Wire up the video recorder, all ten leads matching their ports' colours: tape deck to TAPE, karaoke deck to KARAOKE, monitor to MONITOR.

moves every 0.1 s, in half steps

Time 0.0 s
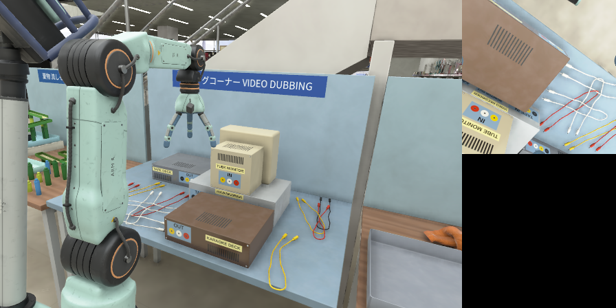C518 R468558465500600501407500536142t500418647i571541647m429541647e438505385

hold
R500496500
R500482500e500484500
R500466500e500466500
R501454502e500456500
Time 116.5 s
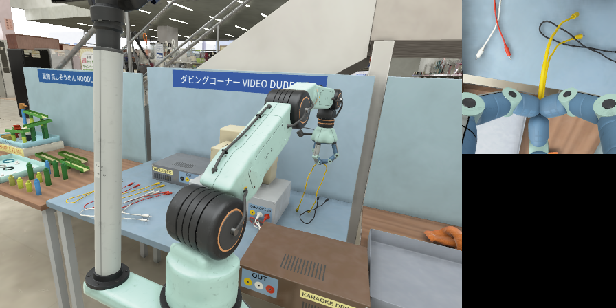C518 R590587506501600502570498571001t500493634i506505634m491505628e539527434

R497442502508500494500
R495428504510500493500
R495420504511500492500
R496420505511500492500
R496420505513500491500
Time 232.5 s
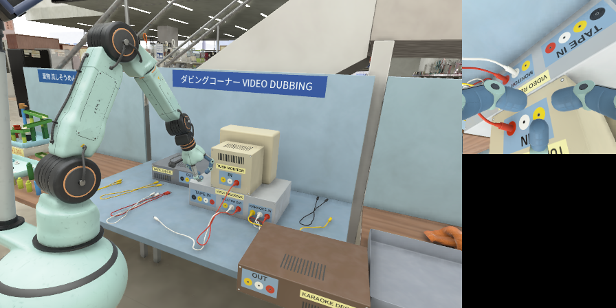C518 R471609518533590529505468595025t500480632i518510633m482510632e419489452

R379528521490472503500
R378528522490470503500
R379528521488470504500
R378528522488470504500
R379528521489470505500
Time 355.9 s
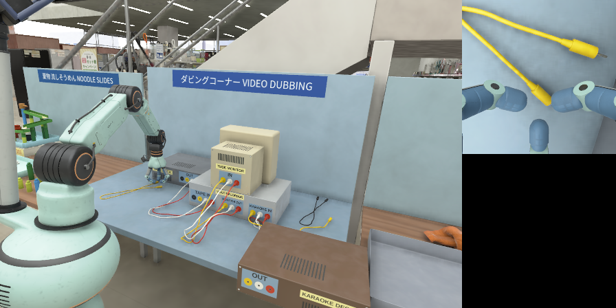C518 R408649592500600500579500561025t500480632i517511632m482511633e399534524

R503532490
R502536493
R502532499
R500526500
R500520500
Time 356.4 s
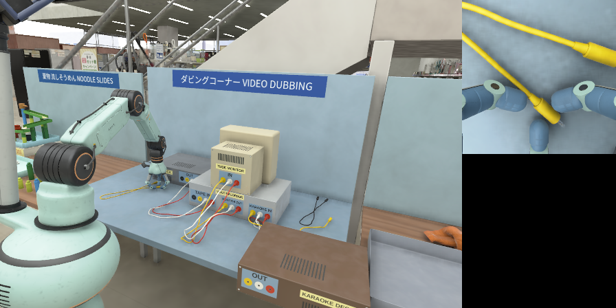C518 R408658591500600500579500561025t500480632i517511632m482511633e399539526

hold
hold
Rt500504501i497498501m504498501
hold
Rt500504501i497498501
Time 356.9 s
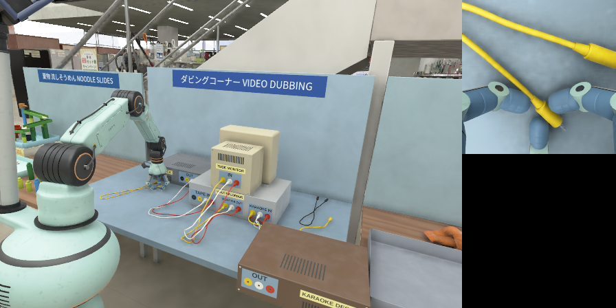C518 R408658591500600500579500561018t500483632i515509632m485508632e399539526

Rt500504500i496497500m504498500
Rm504498500
Rt500499500i501500500m504498500
Rt500502499i496497498m504498498
Rt500506497i491495495m508496495
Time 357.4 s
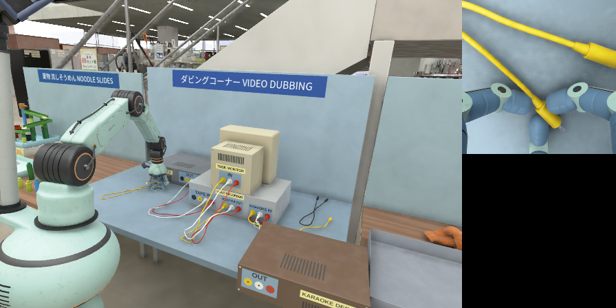C518 R408658591500600500579500561013t500486632i514507632m489506632e400539526

R499506498t500509495i487493492m511494492
hold
hold
hold
R499496498
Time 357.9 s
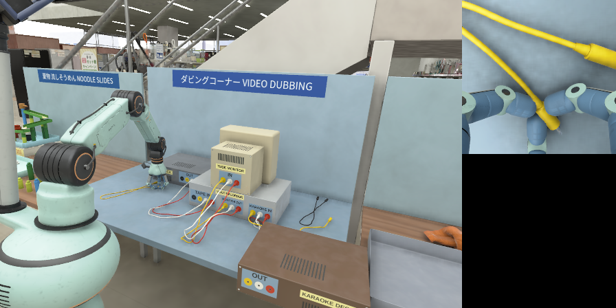C518 R408658591500600500579500561008t500489630i512507631m489504631e400539526

R499486498
R502464499503498500500t500506497
R507446492510494500500
R517434475523492498500i488493493m510496494
R529434459535490497500
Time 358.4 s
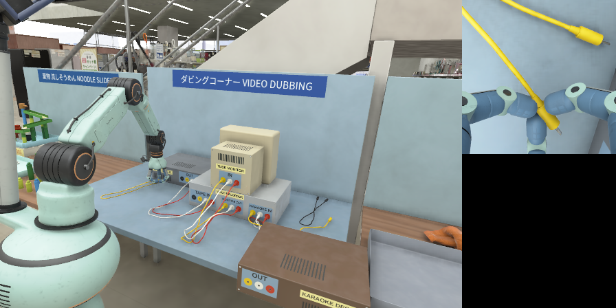C518 R411646588501599513576491564007t500490631i513507632m490503630e400527520

R541448445539488492500i487493492
R547466436541488485500t500506497m510498494
R544484435538488477500
R547492436533490471500
R545498440529488462500
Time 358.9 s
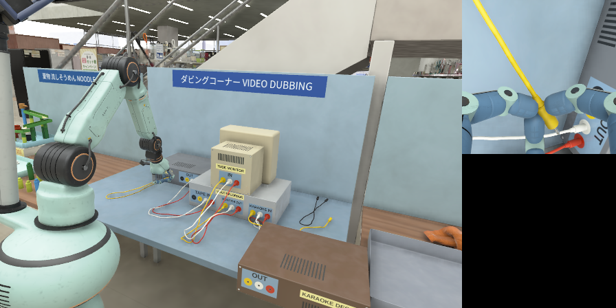C518 R423639572515587547563455563006t500490631i512507632m490501630e404508505

R550500436523488456500
R554502431508488457500
R557500429490488460500
R561500424480488465500
R564500421473490470500
